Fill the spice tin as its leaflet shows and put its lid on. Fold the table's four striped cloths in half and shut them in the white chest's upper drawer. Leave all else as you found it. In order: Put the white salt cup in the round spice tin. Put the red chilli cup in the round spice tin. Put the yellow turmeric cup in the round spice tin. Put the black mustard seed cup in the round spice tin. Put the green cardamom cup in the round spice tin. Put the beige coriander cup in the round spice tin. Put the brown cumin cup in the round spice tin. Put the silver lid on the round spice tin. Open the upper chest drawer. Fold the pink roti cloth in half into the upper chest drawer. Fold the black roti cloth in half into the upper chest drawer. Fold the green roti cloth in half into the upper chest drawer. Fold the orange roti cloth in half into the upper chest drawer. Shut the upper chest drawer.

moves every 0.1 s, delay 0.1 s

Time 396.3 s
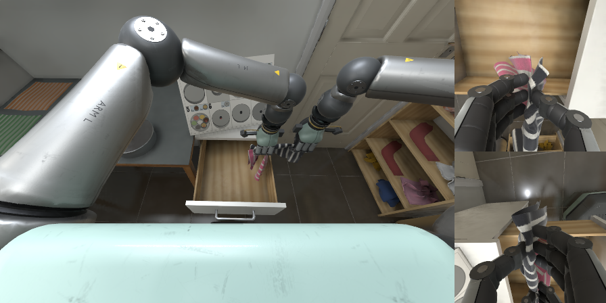C558 R572626335499599511498511401000t500491644i523512647m500509646r477512647e629531287 L538632338500599511502489599001t500509644i523489647m500491646r477489646e471533317 E500558

R501498499 L501500499
hold
L499499499
hold
hold
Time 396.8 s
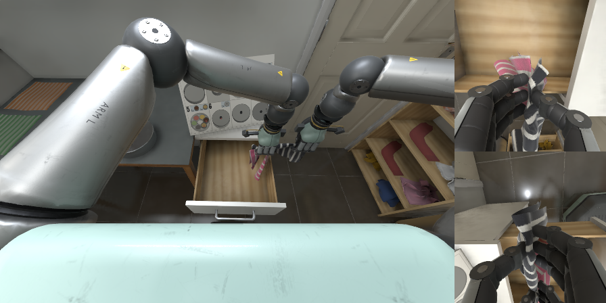C558 R573626335500599511498511401000t500491644i523512647m500509646r477512647e629531287 L539632338500599511502489599001t500509644i523489647m500491646r477489646e472533317 E500558

hold
hold
L498499499
hold
hold
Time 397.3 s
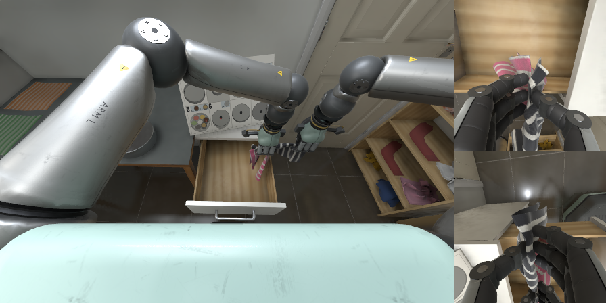C558 R573626335500599511498511401000t500491644i523512647m500509646r477512647e629531287 L538632338500599511502489599001t500509644i523489647m500491646r477489646e471533317 E500558

hold
hold
hold
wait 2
R498499498
R498501498 L498501498
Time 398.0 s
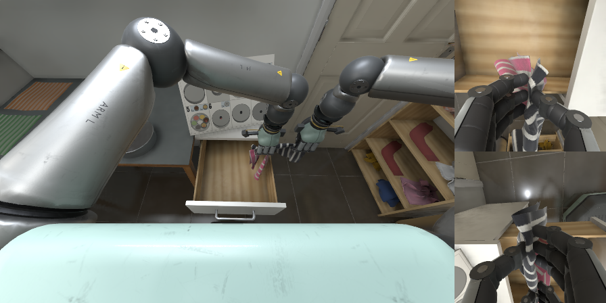C558 R573626335500599511498511401000t500491644i523512647m500509646r477512647e629531287 L538632338500599511502489599001t500509644i523489647m500491646r477489646e471533317 E500558

R497505498 L496505497
R495508497 L495509497
R493511496 L493512496
R492513496 L491513495
R489513495 L489512494
